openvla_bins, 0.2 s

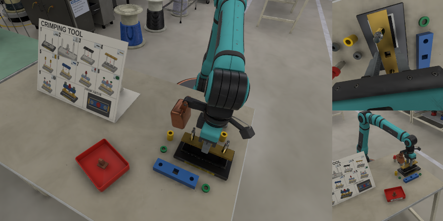R 129 105 584, -2 68 73, -43 65 -62, 34. Base. Camera 564, 3 -69 -73

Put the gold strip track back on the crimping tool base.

128 135 136 128 128 128 1 128 128 128
